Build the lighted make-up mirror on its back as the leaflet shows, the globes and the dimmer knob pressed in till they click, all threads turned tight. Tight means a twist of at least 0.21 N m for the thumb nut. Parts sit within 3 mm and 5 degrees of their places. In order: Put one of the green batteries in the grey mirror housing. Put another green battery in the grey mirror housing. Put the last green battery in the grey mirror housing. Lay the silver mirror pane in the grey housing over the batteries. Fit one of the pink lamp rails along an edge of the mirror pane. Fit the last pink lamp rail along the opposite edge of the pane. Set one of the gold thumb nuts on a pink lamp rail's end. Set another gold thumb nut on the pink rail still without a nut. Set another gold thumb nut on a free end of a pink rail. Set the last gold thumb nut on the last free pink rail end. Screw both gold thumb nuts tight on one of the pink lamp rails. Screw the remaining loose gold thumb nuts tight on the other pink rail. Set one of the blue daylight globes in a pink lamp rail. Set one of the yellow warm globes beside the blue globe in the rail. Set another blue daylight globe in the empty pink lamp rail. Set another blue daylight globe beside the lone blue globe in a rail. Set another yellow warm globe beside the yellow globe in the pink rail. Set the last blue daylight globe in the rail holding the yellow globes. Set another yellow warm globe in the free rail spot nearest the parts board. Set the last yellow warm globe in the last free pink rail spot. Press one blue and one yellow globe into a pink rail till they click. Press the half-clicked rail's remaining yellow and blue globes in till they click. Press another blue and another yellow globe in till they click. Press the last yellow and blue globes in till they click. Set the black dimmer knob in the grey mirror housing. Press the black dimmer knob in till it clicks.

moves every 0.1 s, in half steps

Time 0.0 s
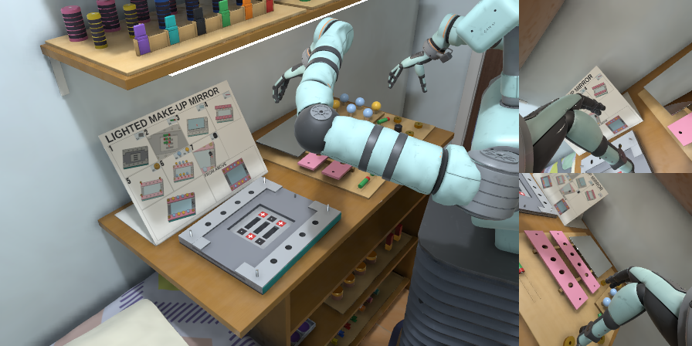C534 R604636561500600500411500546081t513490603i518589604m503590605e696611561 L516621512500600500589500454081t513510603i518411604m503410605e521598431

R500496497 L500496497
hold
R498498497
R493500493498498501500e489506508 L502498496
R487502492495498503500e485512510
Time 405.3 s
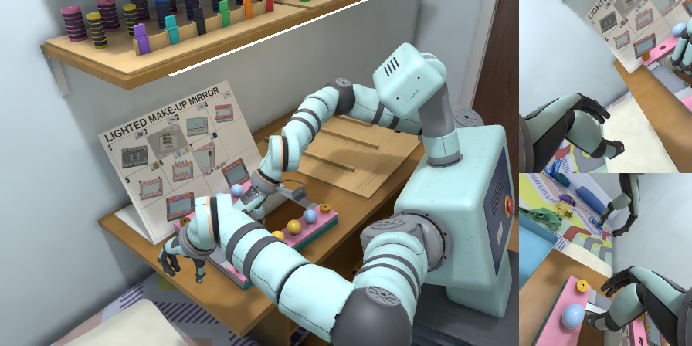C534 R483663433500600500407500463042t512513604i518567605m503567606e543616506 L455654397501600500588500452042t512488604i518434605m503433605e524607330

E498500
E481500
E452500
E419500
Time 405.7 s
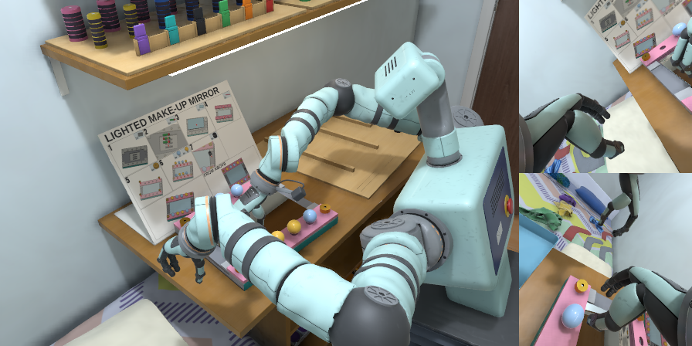C534 R483663434500600500407500463042t512513604i518567605m503567606e543616506 L455654398501600500588499452042t512488604i518434605m503433605e524607330

E395500
E389500
E403500
E434500
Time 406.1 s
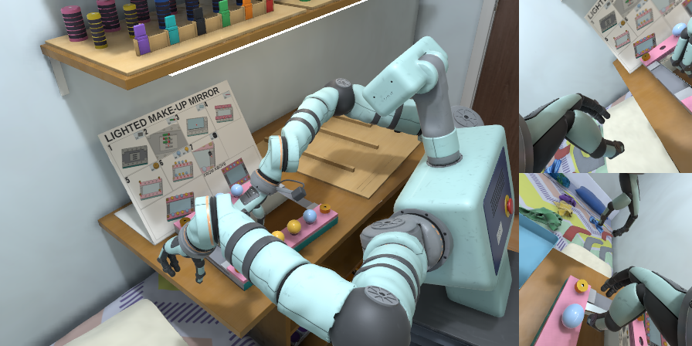C534 R483663434500600500407500463042t512513604i518567605m503567606e543616506 L455654398501600500588499452042t512488604i518434605m503433605e524607330

hold
hold
hold
hold
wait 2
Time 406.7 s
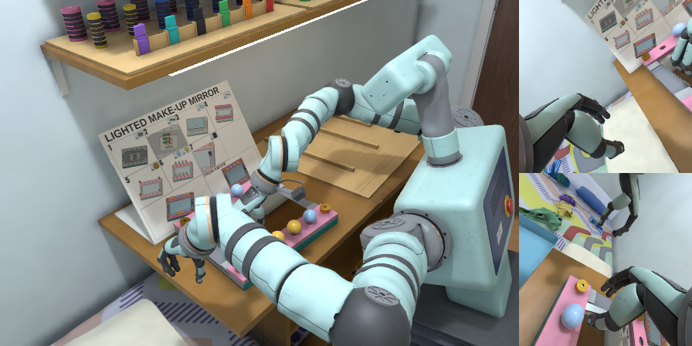C534 R483663434500600500407500463042t512513604i518567605m503567606e543616506 L455654397501600500588500452042t512488604i518434605m503433605e524607330

R510492521500504500500t500499500
R521488547500510500500t500498500i500501500m501501499
R533490578500518500500
R541494603500524500500
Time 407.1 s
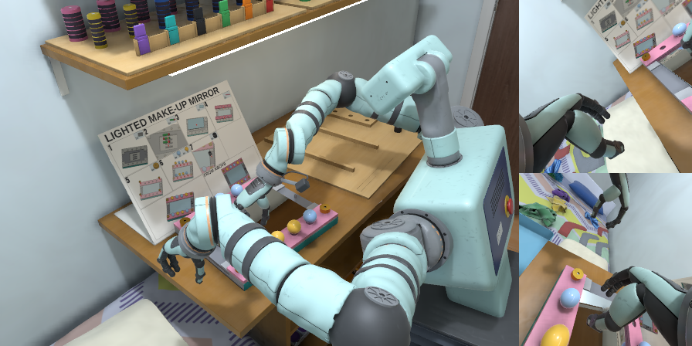C534 R486662444500600500405499470043t512511604i518567605m504567605e547614515 L455654397501600500588500452042t512488604i518434605m503433605e524607330

R546496616500526500500
R547496620501528499500
R547496620501528499500
R547496620501528499500
